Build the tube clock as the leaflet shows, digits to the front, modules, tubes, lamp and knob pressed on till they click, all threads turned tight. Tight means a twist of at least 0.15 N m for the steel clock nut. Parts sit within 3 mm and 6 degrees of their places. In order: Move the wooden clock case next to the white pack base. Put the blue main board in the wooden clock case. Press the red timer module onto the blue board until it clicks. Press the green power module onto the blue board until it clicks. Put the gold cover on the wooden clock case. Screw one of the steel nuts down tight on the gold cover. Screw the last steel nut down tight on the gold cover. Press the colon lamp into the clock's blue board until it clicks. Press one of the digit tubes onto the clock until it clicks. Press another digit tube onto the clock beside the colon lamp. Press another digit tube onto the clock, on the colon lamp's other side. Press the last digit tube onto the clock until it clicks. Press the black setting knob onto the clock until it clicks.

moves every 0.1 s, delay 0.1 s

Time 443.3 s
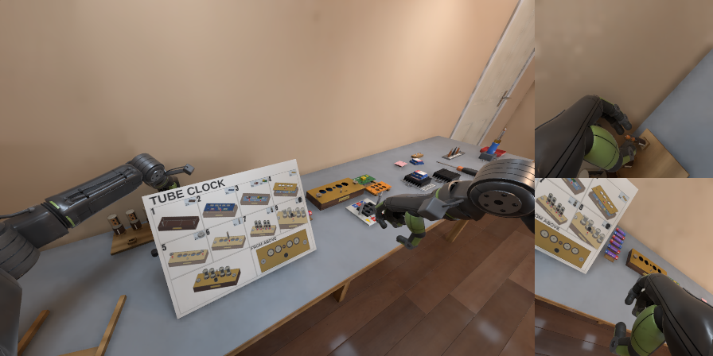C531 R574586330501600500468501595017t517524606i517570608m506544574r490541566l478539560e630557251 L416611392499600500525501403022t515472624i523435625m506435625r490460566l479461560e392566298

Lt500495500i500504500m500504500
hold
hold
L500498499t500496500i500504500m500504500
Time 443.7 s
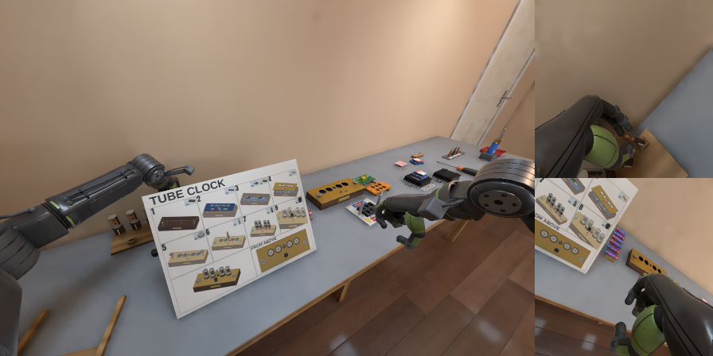C531 R574586330501600500468501595017t517524606i517570608m506544574r490541566l478539560e630557251 L416611392499600500525501403015t515468624i523439625m506438625r490460566l479461560e392566298

Lt500496500i500504500m500504500
Lm500504500
Lt500496500i500504500m500504500
Lt500501500i501500500m500504500
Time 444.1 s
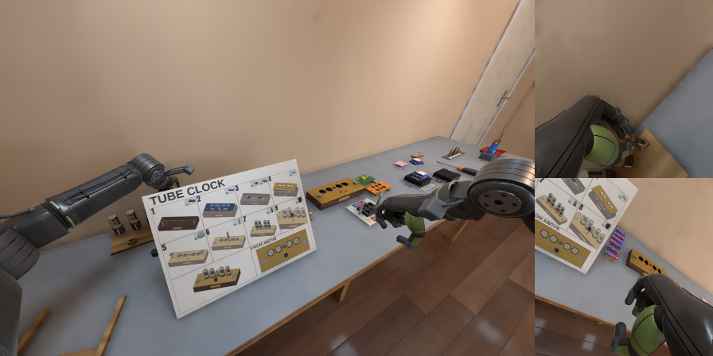C531 R574586330501600500468501595017t517524606i517570608m506544574r490541566l478539560e630557251 L416611392499600500525501403008t515465624i523442625m506443625r490460566l479461560e392566298

Lm500504500
Li500499500m500505500
Lt501495499i499502500m500500499
Lt501491498i499504499m500500499r500500498l500500498
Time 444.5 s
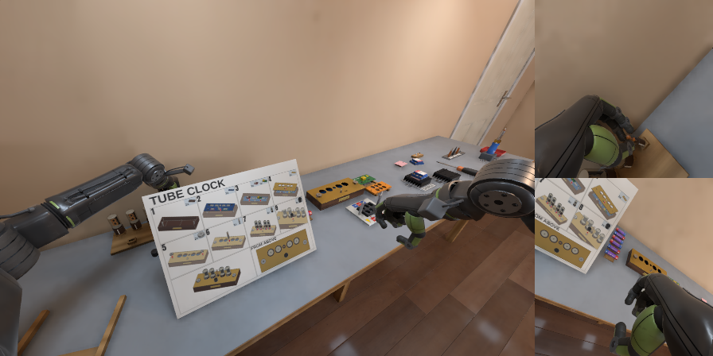C531 R574586330501600500468501595017t517524606i517570608m506544574r490541566l478539560e630557251 L416611392499600500525501403007t515466624i524442625m506447625r490460566l479461560e392566298

Lt501493498r500500497
Ll501500497
Li499505499r500500497
Lt501494498i499506498m500502499r500500497l501500498
Ll500500498
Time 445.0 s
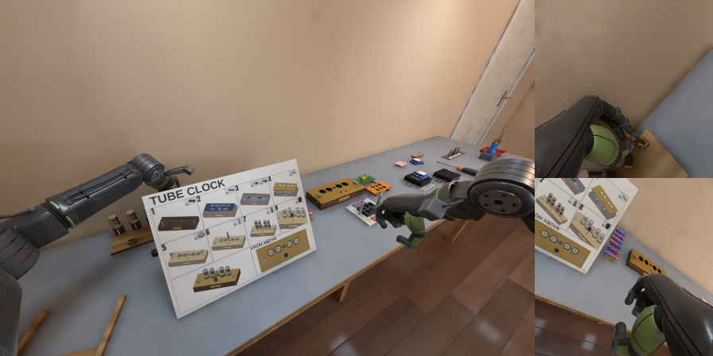C531 R574586330501600500468501595017t517524606i517570608m506544574r490541566l478539560e630557251 L416611392499600500525501403004t515463624i524442626m506446624r490460563l479461557e392566298

Lt501493498r500500497l500500498
Lt502493498l500500498
L500498499r499500497l500499498
Lt502492498r499499498l500499498
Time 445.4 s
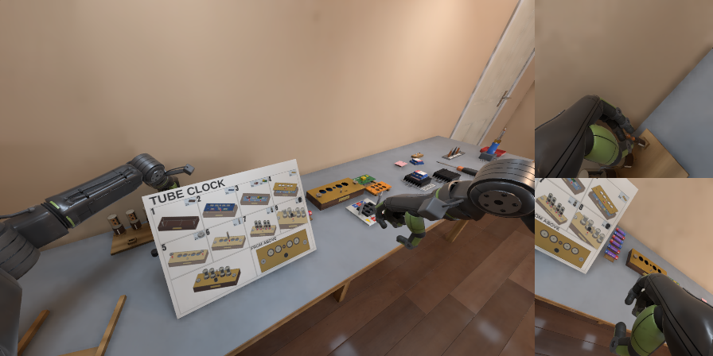C531 R574586330501600500468501595017t517524606i517570608m506544574r490541566l478539560e630557251 L416611392499600500525501403003t514463624i524443625m506447624r491460559l479461554e392566298

Li498506498l500499498
Lr500499499
Li498507498r500499499l500499499
L500498499t502492498r500499499l500499499
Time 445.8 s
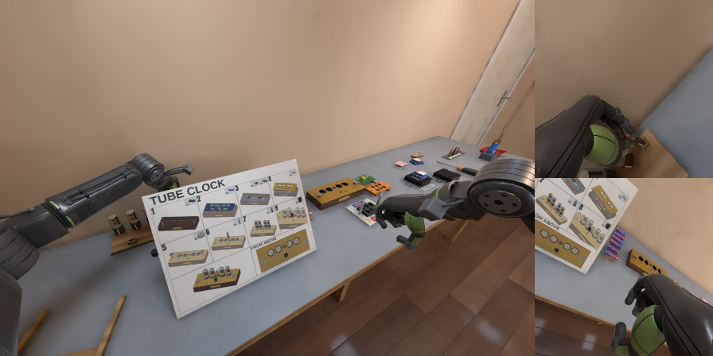C531 R574586330501600500468501595017t517524606i517570608m506544574r490541566l478539560e630557251 L416611392499600500525501403003t514462624i524442626m506447624r490459557l478460552e392566298

L500494499i499508497m500502499r500499499
L500489499t503491497r500499499l500499499
L500487498r500499499
L501487498t503490497
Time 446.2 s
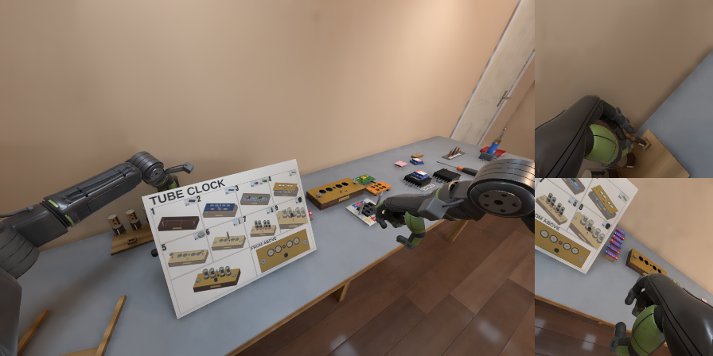C531 R574586330501600500468501595017t517524606i517570608m506544574r490541566l478539560e630557251 L416609392499600500525501403002t514462624i524443626m506447624r490458556l478458551e392565298

L501492499i498509497
hold
hold
L507485500
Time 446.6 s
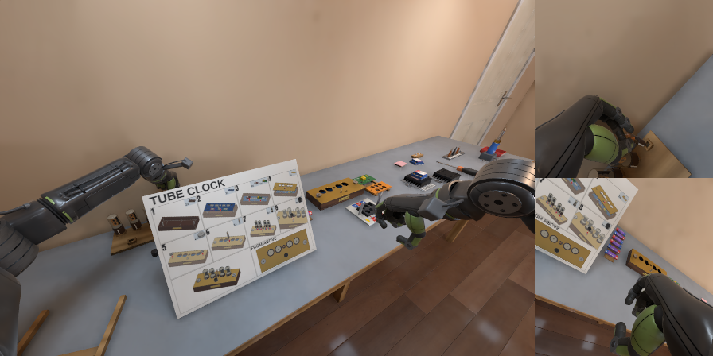C531 R574586330501600500468501595017t517524606i517570608m506544574r490541566l478539560e630557251 L416606392499600500525501403002t515462624i525442626m506448623r490457556l478458551e392564298

L515471502
L525464503500501500500e513486514
L532464504500502500500
L535464505500502500500
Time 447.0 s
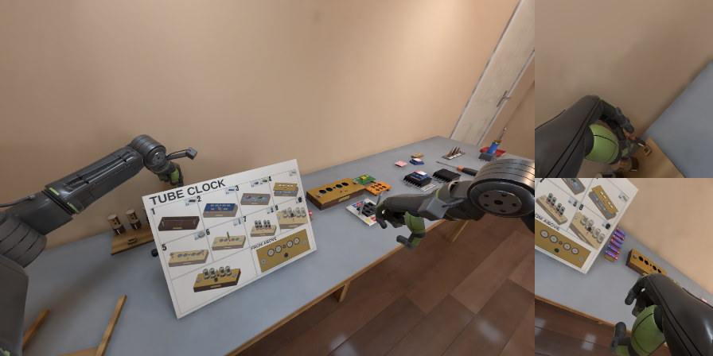C531 R574586330501600500468501595017t517524606i517570608m506544574r490541566l478539560e630557251 L422596393499600500524501403001t515462624i525442626m506448623r490457556l478458551e395561301

L535465505500502500500
L535464505500502499500
L536465505500502499500
L539470505500502499500
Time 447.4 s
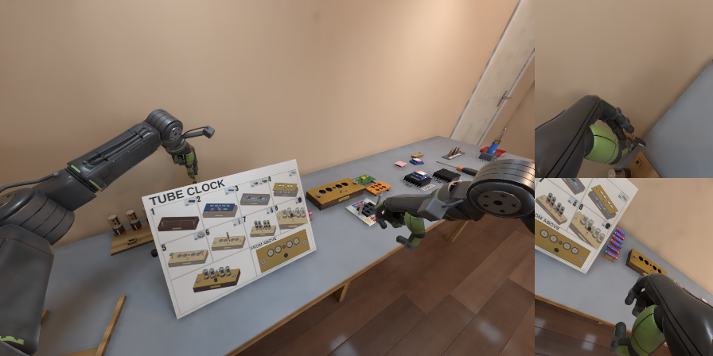C531 R574586330501600500468501595017t517524606i517570608m506544574r490541566l478539560e630557251 L437581396500600500521500402001t515462624i525442626m506448623r490457556l478458551e404555309

L542477506500502500500
L545486507500502500500e534487515
L548494507501502499500
L547503507501502499500
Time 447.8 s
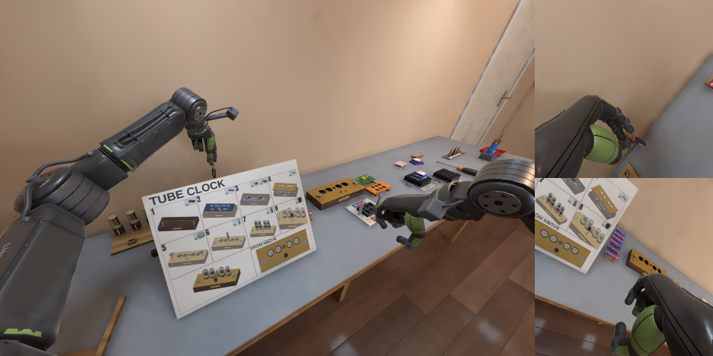C531 R574586330501600500468501595017t517524606i517570608m506544574r490541566l478539560e630557251 L455572399500600500518500402001t515462624i525442626m506448623r490457556l478458551e418549316

L546511507500502499500
L545514507500502499500t504490497i497510496m500501500
L542515506
L535513504500501500500
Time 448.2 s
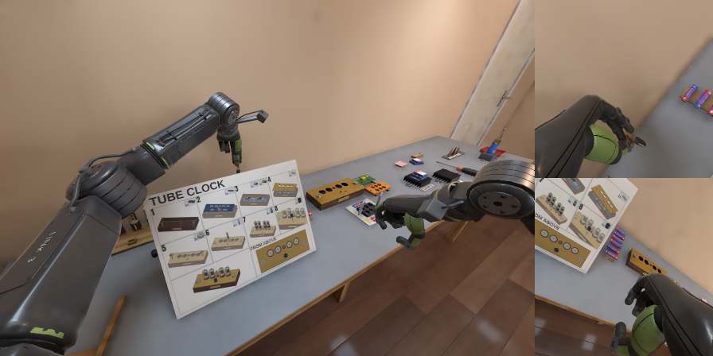C531 R574586330501600500468501595017t517524606i517570608m506544574r490541566l478539560e630557251 L476576403502600500515500401001t515462624i524442626m506448623r490457556l478458551e433550321

L526509503
L513504501501501499500
hold
L498499499
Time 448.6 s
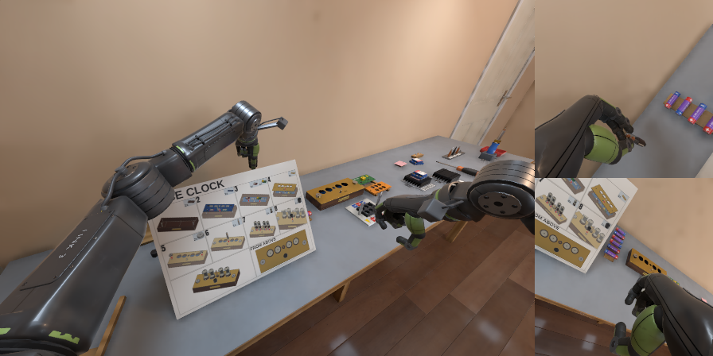C531 R574587330501600500468501595017t517524606i517570608m506544574r490541566l478539560e629557251 L488580405502600500514500401002t515462624i524442626m506448624r490457556l478458551e443551322

hold
Lm500499501
hold
L499499499
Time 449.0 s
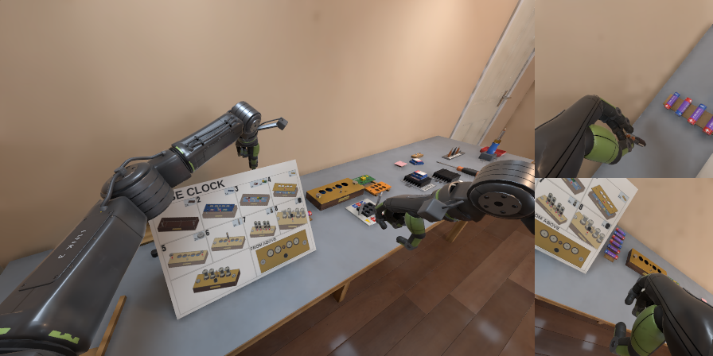C531 R574586330501600500468501595017t517524606i517570608m506544574r490541566l478539560e630557251 L488580405502600500513500401002t515462624i524442626m506448624r490457556l478458551e443551322

L498499499
hold
hold
hold
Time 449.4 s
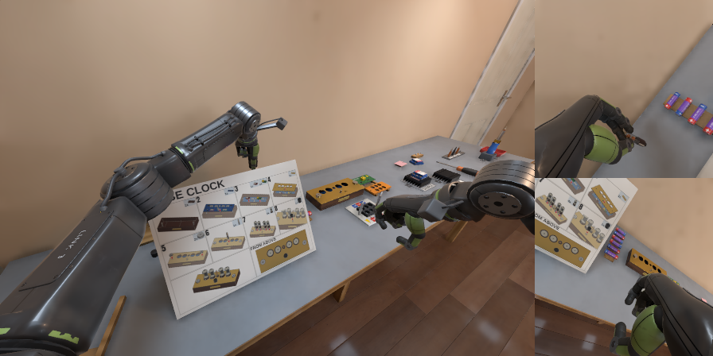C531 R574586330501600500468501595017t517524606i517570608m506544574r490541566l478539560e630557251 L488580405502600500513500401002t515462624i524442626m506448624r490457556l478458551e442551322

B501498500
B504492501
B508484502
B512475503
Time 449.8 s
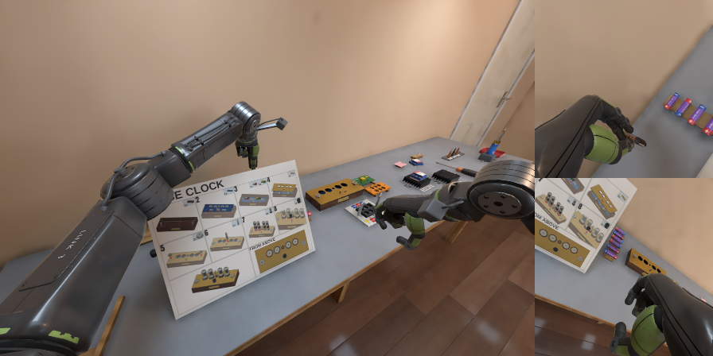C531 R574586330501600500468501595017t517524606i517570608m506544574r490541566l478539560e630557251 L488580405503600500513500401002t515462624i524442626m506448624r490457556l478458551e443551323

B515466503
L504499499500500501500 B519459504
B522453505
B525448506
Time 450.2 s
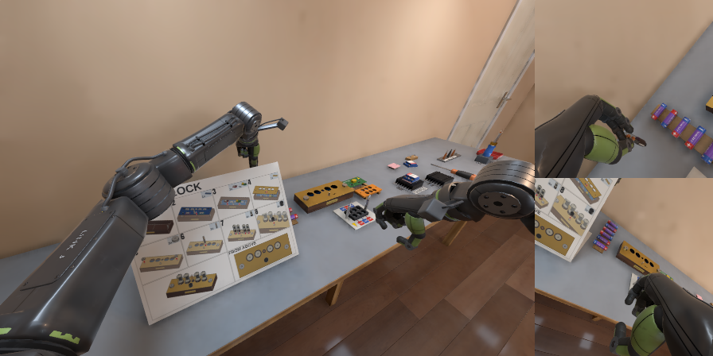C531 R574586330501600500468501595017t517524606i517570608m506544574r490541566l478539560e627557250 L488580405502600500513500401002t515462624i524442626m506448624r490457556l478458551e441551322

L499499499 B526444506
B528442506
B529440507
B529439507
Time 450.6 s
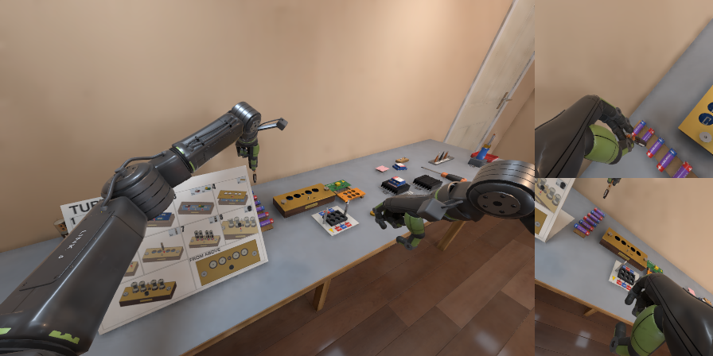C531 R574586330501600500468501595017t517524606i517570608m506544574r490541566l478539560e626557250 L488580405502600500513500401002t515462624i524442626m506448624r490457556l478458551e439551322

B529439507
B528441506
B526444506
B524448506
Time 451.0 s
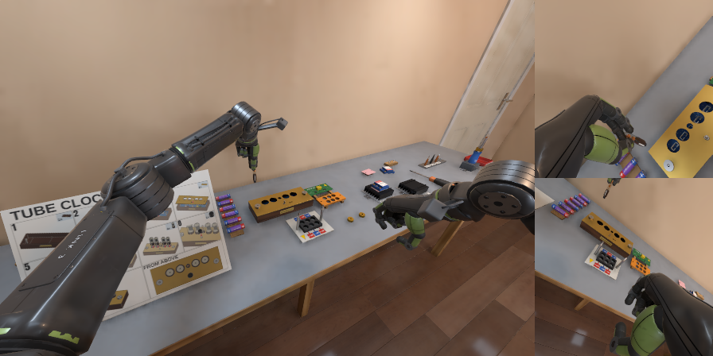C531 R574587330500600500468501595017t517524606i517570608m506544574r490541566l478539560e626557250 L488580405502600500513500401002t515462624i524442626m506448624r490457556l478458551e439551322

Lt503490497m500501500 B522454505
B519460504
B516467503
B512475503
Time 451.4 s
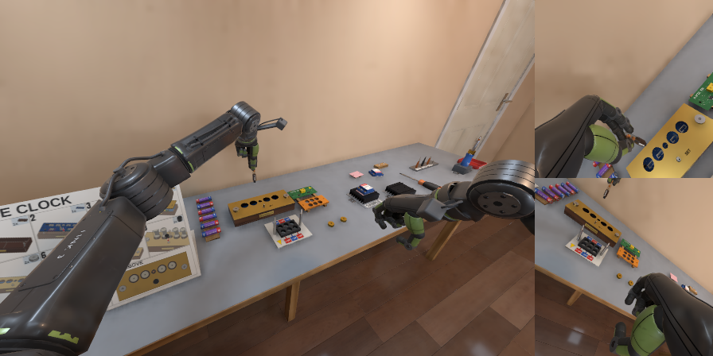C531 R573587330500600500468501595017t517524606i517570608m506544574r490541566l478539560e627557250 L487580405502600500513500401002t515462624i524442626m506448624r490457556l478458551e439551322

B508483502
B504492501
hold
hold
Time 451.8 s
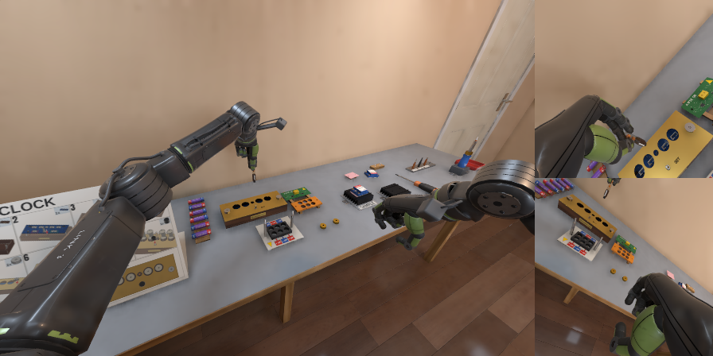C531 R573587330500600500468501595017t517524606i517570608m506544574r490541566l478539560e628557251 L487580405502600500513500401002t515462624i524442626m506448624r490457556l478458551e441551322

hold
hold
hold
hold
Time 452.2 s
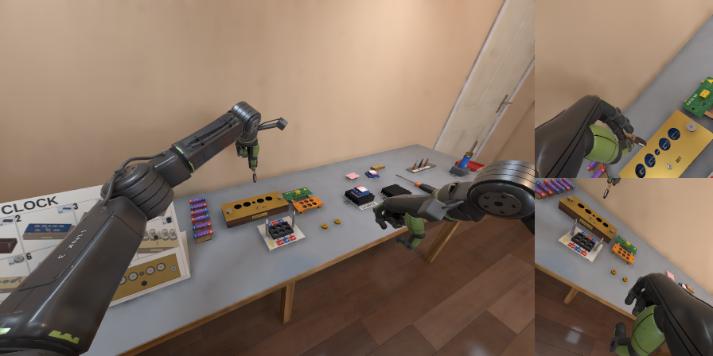C531 R574586330501600500468501595017t517524606i517570608m506544574r490541566l478539560e630557251 L488580405502600500513500401002t515462624i524442626m506448624r490457556l478458551e443551322

hold
hold
L497512498
L497525498
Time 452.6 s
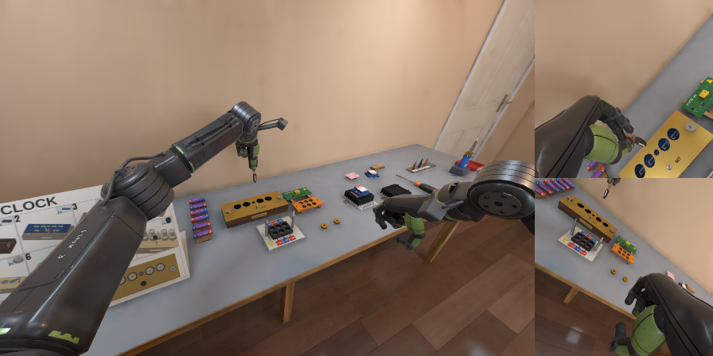C531 R574586330501600500468501595017t517524606i517570608m506544574r490541566l478539560e630557251 L488581405502600501513500401002t515462624i524442626m506448624r490457556l478458551e443551322

L496534499
L495536499
L496532498
L496523498
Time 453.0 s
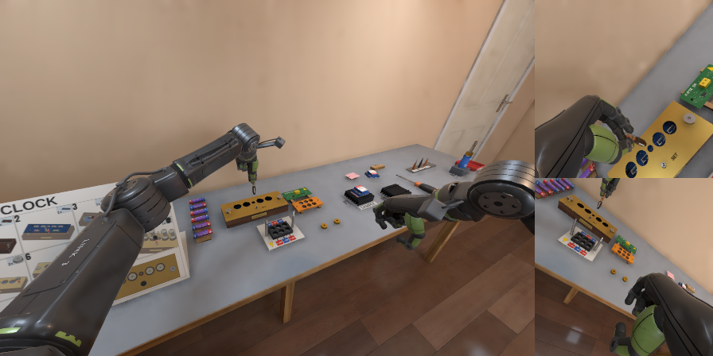C531 R574586330501600500468501595017t517524606i517570608m506544574r490541566l478539560e630557251 L486596404502600500513500401002t515462624i524442626m506448624r490457556l478458551e439559322

L497511498
L499503498
hold
hold
L499504499500499499500
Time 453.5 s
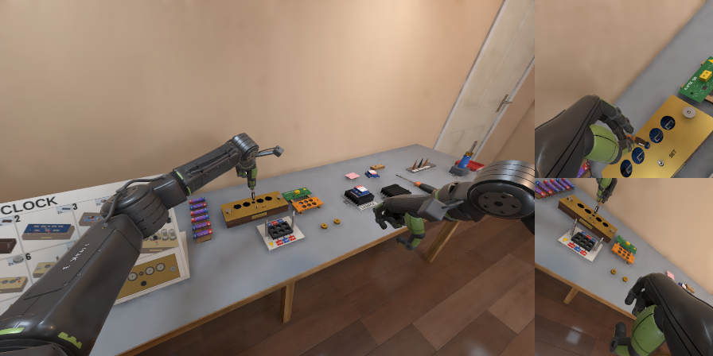C531 R574586330501600500468501595017t517524606i517570608m506544574r490541566l478539560e630557251 L486601404502600500513500401002t515462624i524442626m506448624r490457556l478458551e437563322

L498508499500498498500
L497509499
L498507499
L499504499
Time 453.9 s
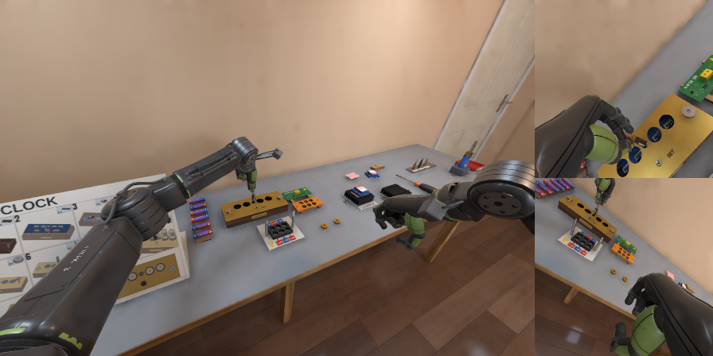C531 R574586330501600500468501595017t517524606i517570608m506544574r490541566l478539560e630557251 L485604404504600500515500401002t515462624i524442626m506448624r490457556l478458551e437565322

hold
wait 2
L499499499
L498501499500499499500
L498502499500498499500
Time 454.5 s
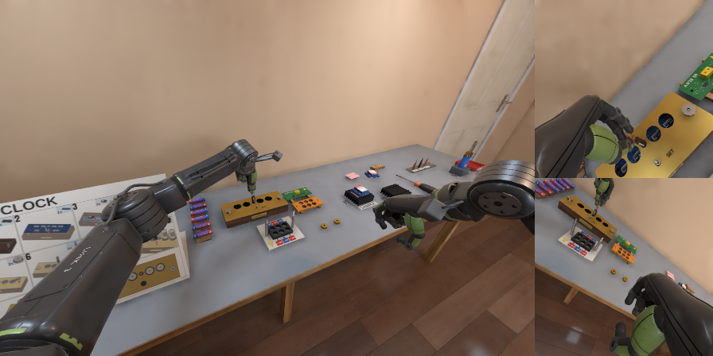C531 R574586330501600500468501595017t517524606i517570608m506544574r490541566l478539560e630557251 L485605404503600500515500401002t515462624i524442626m506448624r490457556l478458551e437565322

L498503499
L499503498
L499503499
L500502499
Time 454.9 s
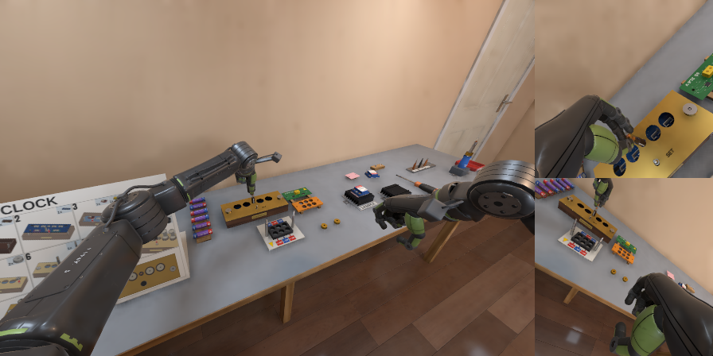C531 R574586330501600500468501595017t517524606i517570608m506544574r490541566l478539560e630557251 L485607404504600500517500401002t515462624i524442626m506448624r490457556l478458551e436566321

L500503499e501499500
L500503499e500497500
L499502499e501501500
L499503499e501504499
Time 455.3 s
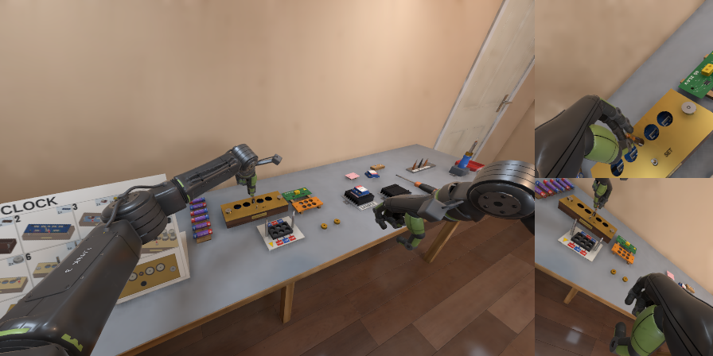C531 R574586330501600500468501595017t517524606i517570608m506544574r490541566l478539560e630557251 L485609404504600500517500401002t515462624i524442626m506448624r490457556l478458551e436566321

L500497499e501498500
hold
L499496499
hold
